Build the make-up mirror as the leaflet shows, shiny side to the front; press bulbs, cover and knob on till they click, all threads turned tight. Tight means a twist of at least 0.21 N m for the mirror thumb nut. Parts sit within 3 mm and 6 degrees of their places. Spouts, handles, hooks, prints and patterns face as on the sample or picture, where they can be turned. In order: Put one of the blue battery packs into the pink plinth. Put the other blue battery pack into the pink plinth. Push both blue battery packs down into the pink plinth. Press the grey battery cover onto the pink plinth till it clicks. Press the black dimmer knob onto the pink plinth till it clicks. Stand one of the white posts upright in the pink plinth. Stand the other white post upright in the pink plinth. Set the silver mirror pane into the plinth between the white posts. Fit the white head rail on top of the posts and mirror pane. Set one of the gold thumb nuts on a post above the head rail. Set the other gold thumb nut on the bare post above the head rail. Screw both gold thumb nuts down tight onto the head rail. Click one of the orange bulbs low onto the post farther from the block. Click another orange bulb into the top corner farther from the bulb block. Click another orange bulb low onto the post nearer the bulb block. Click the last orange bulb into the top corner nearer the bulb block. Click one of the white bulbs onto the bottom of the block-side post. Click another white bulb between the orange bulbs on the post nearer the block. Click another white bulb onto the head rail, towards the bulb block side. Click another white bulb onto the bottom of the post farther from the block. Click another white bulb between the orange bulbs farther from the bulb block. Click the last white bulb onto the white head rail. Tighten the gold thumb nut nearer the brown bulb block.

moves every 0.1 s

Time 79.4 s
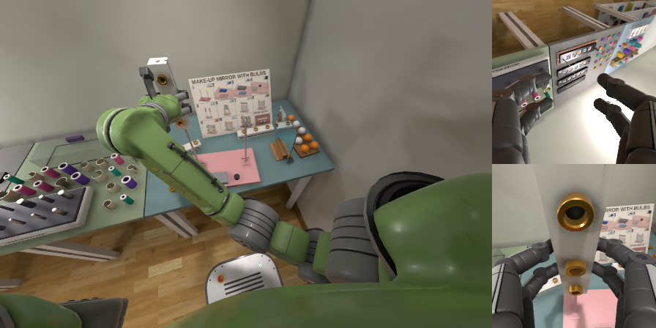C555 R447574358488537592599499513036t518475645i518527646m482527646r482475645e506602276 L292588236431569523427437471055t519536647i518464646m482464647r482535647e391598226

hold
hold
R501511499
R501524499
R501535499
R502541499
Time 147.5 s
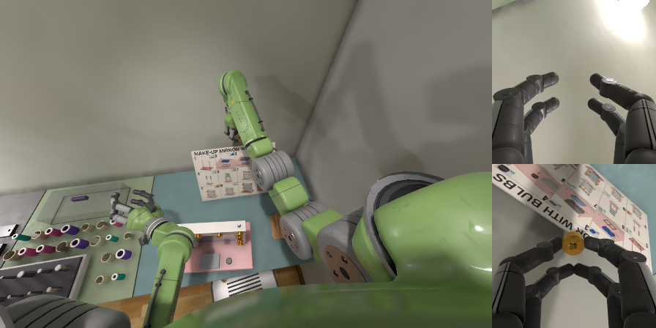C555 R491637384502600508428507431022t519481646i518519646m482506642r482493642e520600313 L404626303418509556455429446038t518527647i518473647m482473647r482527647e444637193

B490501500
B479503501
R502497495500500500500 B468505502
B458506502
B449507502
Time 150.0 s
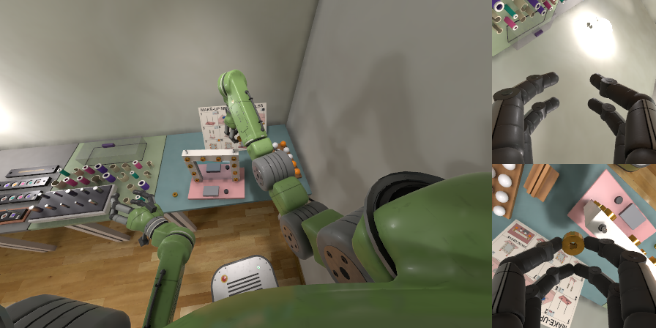C555 R491636384502600508428507431022t519481646i518519646m482506642r482493642e520600313 L404626303418509556455429446038t518527647i518473647m482473647r482527647e444636194

hold
R495501497499498501500
R488501492499496502500
R483500487499495503500
R481500485499495503500
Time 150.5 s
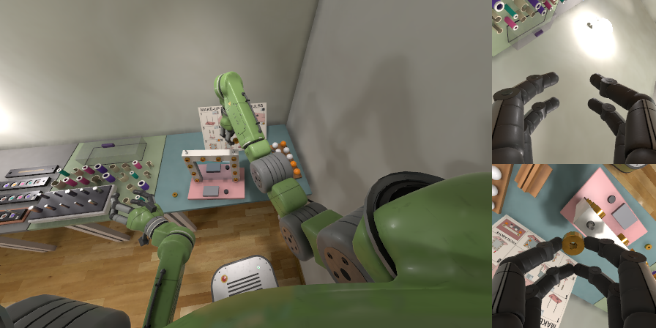C555 R487637381499600506431504427022t519481646i518519646m482506642r482493642e519600311 L404626303418509556455428446038t518527647i518473647m482473647r482527647e444637193

R484502487499496503500
R489505491499498503500
R496505496
hold
R501500499500500501500
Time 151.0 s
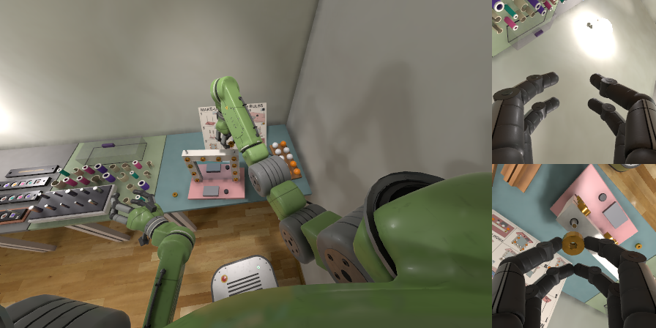C555 R481639378495600505434500425022t519481646i518519646m482506642r482493642e518602310 L404626303418509556455428446038t518527647i518473647m482473647r482527647e444637193

hold
hold
hold
hold
hold
R504502497
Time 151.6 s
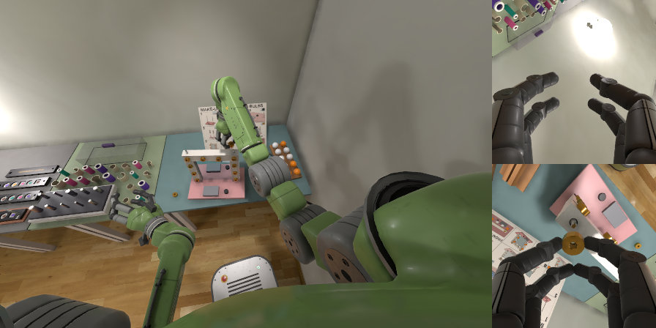C555 R481639378494600505434500425022t519481646i518519646m482506642r482493642e518603310 L404626303418509556455429446038t518527647i518473647m482473647r482527647e444637193

R506505494
R507508493
R506508494
R503508496
R501506498
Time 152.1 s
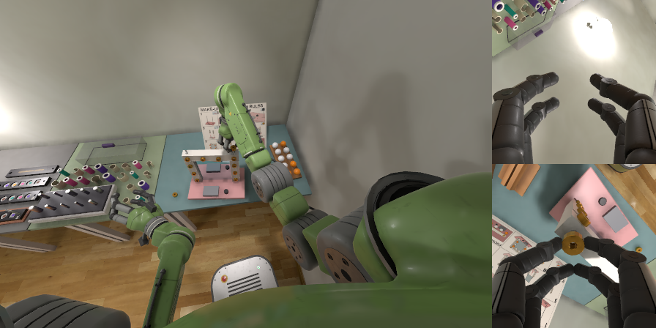C555 R484643375494600505434500425022t519481646i518519646m482506642r482493642e520607307 L404626303418509556455429446038t518527647i518473647m482473647r482527647e444637194

R500503499
hold
hold
R501499499
hold
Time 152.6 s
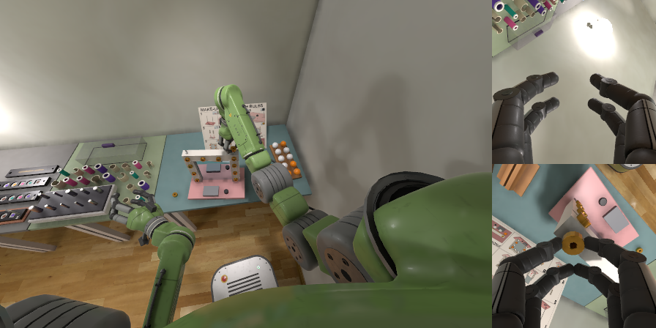C555 R484644375495600505434500425022t519481646i518519646m482506642r482493642e520607307 L404626303418509556455429446038t518527647i518473647m482473647r482527647e444637193

R501501499
R501503499
R501505499
R501504499
R501502499
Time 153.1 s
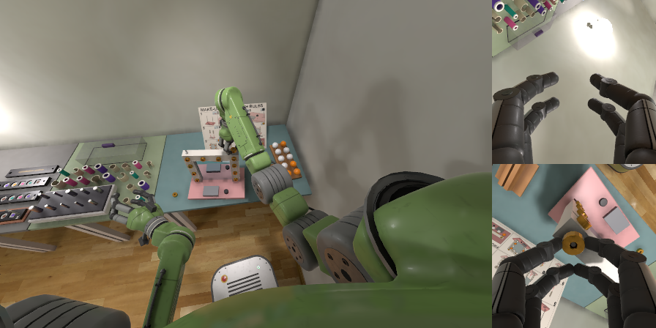C555 R484646375494600505434500425022t519481646i518519646m482506642r482493642e520608307 L404626303418509556455429446038t518527647i518473647m482473647r482527647e444637193

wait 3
R501501499t500506498i500491497m500498499r500502499
Rt500499500i500499500m500499500r500501500
Ri500501500m500501500r500499500
Rt500498500i500502500m500502500r500498500
Rt500498500i500502500m500503500r500497500
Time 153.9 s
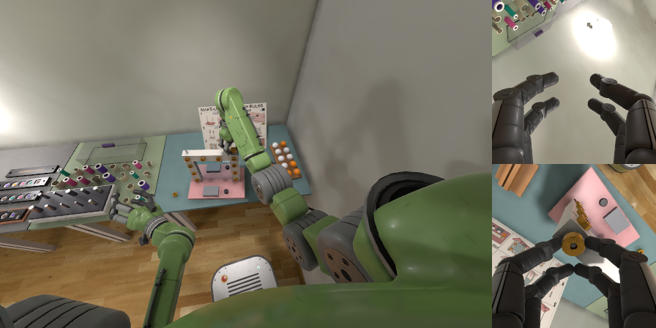C555 R484647375495600505434500425025t519479646i518521647m482507642r482492642e520609307 L404626303418509556455429446038t518527647i518473647m482473647r482527647e444637194

Rt500497500i500502500m500503500r500497500 L501500499
R501495499t500493500i500506500m500514502r500487502 L501505502500499497500
R501490499t500498500i500502500m500512503r500490503 L500512507500498493500
R501482499501499500500t500497500i500504500m500514503r500487503 L499523515500497487500
R502475501501497500500m500509503r500491503 L498533522499495481500
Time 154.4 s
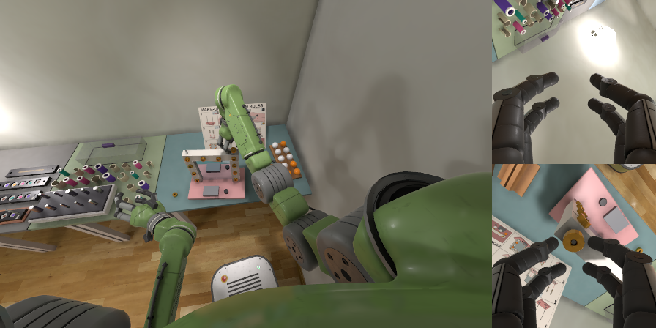C555 R484644375495600505434500425035t519474646i518525647m482519644r482482644e520607307 L404630305417515554452432445038t518527647i518473647m482473647r482527647e446639199

R503467507504491501500 L498542527499493477500
R504464514507486502500m500504501r500496501 L497547531499492474500
R504471513508486501500 L496550532499491473500
R503479509506490500500 L496551532499491472500
R501489504503495500500 L496551531499491473500
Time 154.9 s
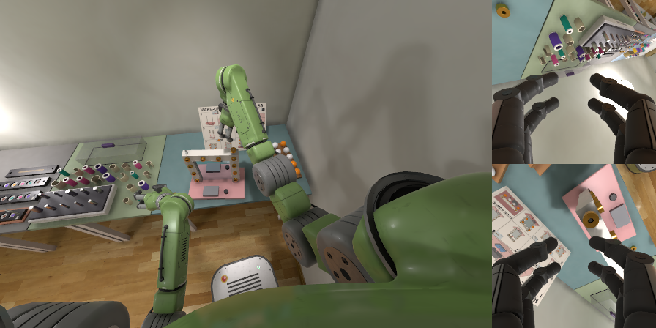C555 R485628381491599514450508414038t519473646i518527647m482527647r482473647e520599309 L402659323427555541434460436038t518527647i518473647m482473647r482527647e450645223

L496550532499490473500
L496550533498488473500
L496550533497487473500
R501500499 L496551533496486474500
L495550532496486475500
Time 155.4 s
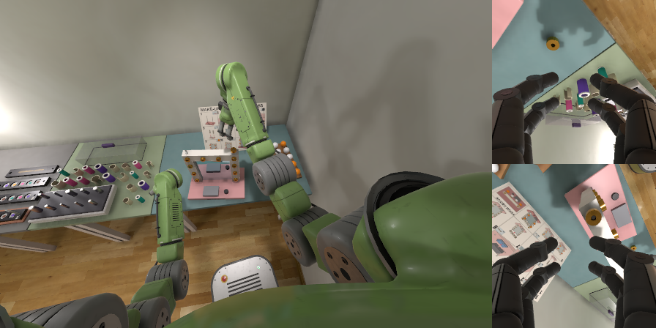C555 R485627381491598515452509413038t519473646i518527647m482527647r482473647e521599309 L401685339451584525437487423038t518527647i518473647m482473647r482527647e446643251

L494546526497488479500
L494540518497490483500
L496529509498493489500
L497517504500496494500
L499509501500499497500
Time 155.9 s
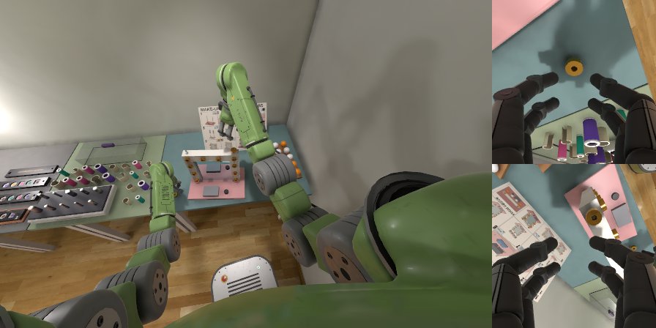C555 R485627381491598515452509413038t519473646i518527647m482527647r482473647e521599308 L398707349476596513451499413038t518527647i518473647m482473647r482527647e438637268

hold
hold
hold
L500500499
hold
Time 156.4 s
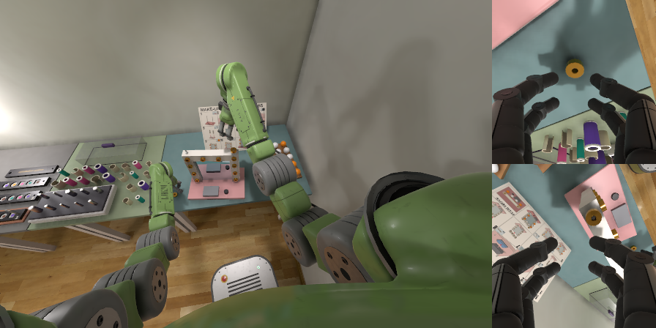C555 R485627381491598515452509413038t519473646i518527647m482527647r482473647e521599308 L398708350477597512451500413038t518527647i518473647m482473647r482527647e437637269

L500503499
L499508500501499500500
L498514501
L497516501500500500500
L497513501
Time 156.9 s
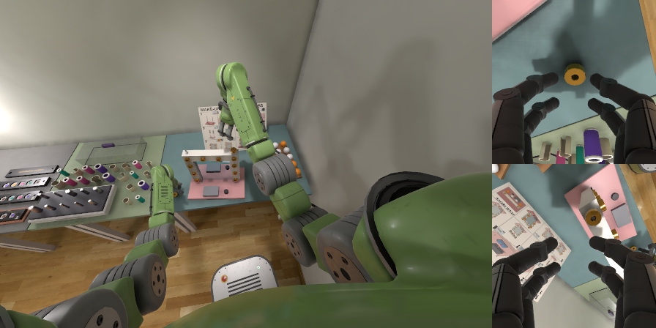C555 R485627381491598515452509413038t519473646i518527647m482527647r482473647e521599309 L397715350477597512452500412038t518527647i518473647m482473647r482527647e436636271

L498509501t500496500i500503500m500503500r500497500
L499505500t500491500i500508500m500508500r500492500
Lt500489500i500512500m500512500r500488500
Lt500496499i500505499m500505499r500495499
Lt500495497i500509497m500509497r500491497
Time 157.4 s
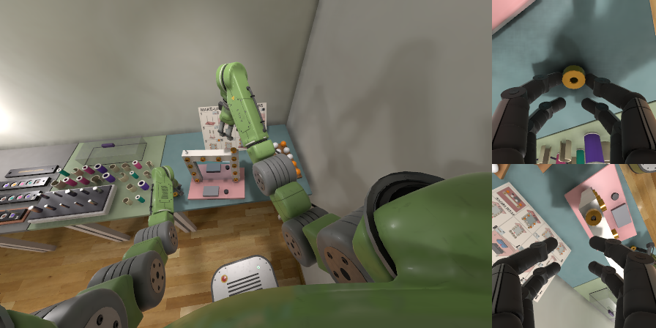C555 R485627381491598515452509413038t519473646i518527647m482527647r482473647e521599308 L396717351477597513452500412023t518519647i518480647m482482646r482518646e435635272

Lt500491496i500514494m500512495r500488495
Lt500490496m500512495r500488495
Lt500488496i500515494m500510496r500490496
Li500516495
L501499499m500503500r500497500
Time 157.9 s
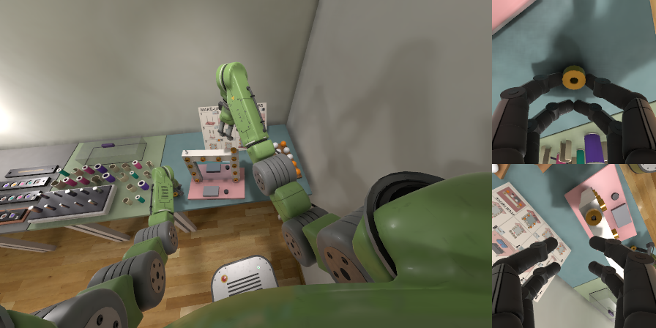C555 R485627381491598515452509413038t519473646i518527647m482527647r482473647e521599308 L396717351477597513452500412021t518518646i518481646m482493641r482507641e435635272

hold
R501499498500499500500
R501500498500494500500 L500495499
R502502497500488499500 L500489499
R502503495501479497500 L501478499500499500500
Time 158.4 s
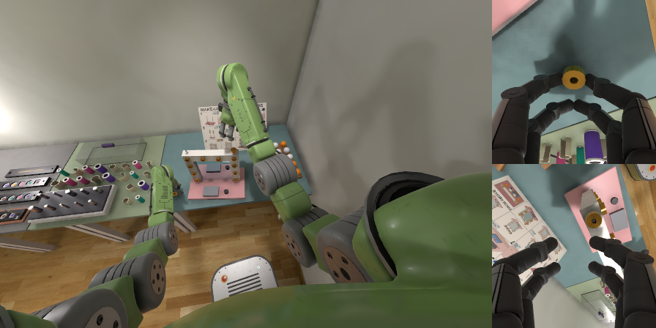C555 R485628380490599513463509407038t519473646i518527647m482527647r482473647e521599308 L396714351477597513452500412021t518518646i518481646m482493642r482507642e436635272

R503504492501469495500 L503466500500497500500
R503506490501460494500 L508452502500495500500
R504506489501455494500 L511441504500493500500
R504507489501453494500 L514436507500491499500
R504507489501452495500 L515436510499490499500
